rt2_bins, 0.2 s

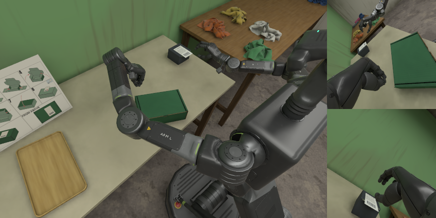R 603 -304 957, 82 15 -55, 54 10 83, 31, tips 15 23 124, 24 70 125, 6 70 125, -10 40 66, -21 39 59. L 596 146 939, 1 0 -100, 0 100 0, 0, tips 15 -41 124, 21 -51 125, 4 -50 125, -12 -51 122, -28 -90 109. Base. Camera 24 534 1644, 42 -44 -79, -63 -77 10

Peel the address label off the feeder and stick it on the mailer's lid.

0 128 128 128 128 128 128 172 128 128 128 128 128 128 128 128 128 128 128 128 128 128 128 128 128 128 128 128 128 255 128 128 128 128 128 128 128 128 128 128 128 128 128 128 128 136 92 136
